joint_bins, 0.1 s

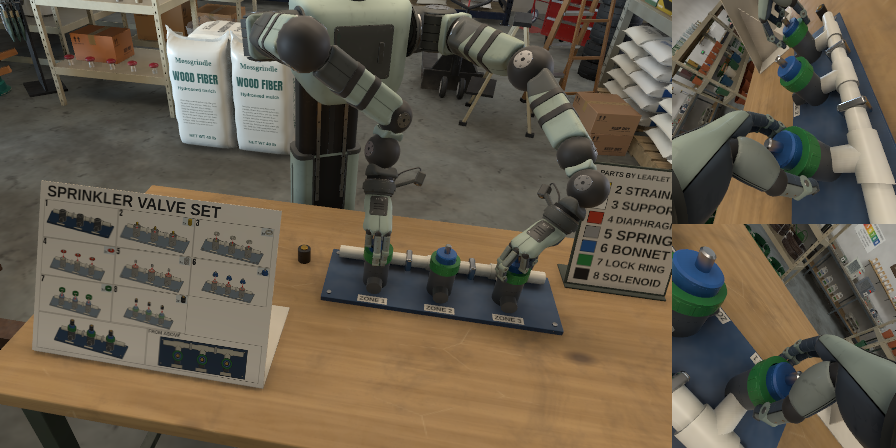R joints 106 4 52 104 71 24 34, 492 -87 95, 0 -1 -100, 91 -41 0, 56, tips 11 3 104, 20 71 105, 5 71 105, -8 36 47. L joints 93 17 35 42 -2 -56 -95, 622 153 92, 0 -1 -100, -10 99 -1, 60, tips 15 -2 105, 21 -75 105, 6 -75 106, -8 -36 47. Torso joints 800. Base. Camera 1171 -449 707, -76 30 -58, 33 94 4

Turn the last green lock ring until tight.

128 128 128 128 128 128 128 176 128 128 128 128 129 128 128 129 128 128 128 128 135 137 134 152 140 157 139 218 127 127 128 128 128 128 128 128 128 128 129 129 129 128 128 128
